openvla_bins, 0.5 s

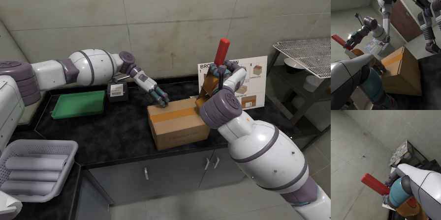R 199 -169 606, -27 -61 75, 96 -15 22, 16, tips 18 41 153, 29 77 153, 6 77 154. L -46 -43 834, 40 69 60, -68 -21 70, 90, tips 21 -2 153, 30 -113 155, 5 -113 154. Base. Head 20 46. Camera 701, 0 -70 -72

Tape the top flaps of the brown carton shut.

203 133 176 116 95 163 2 129 128 128 128 128 128 128 128 128 128 128 128 128 128 128 162 128 128 128 128 128 128 128 128 128 128 128 128 128 128
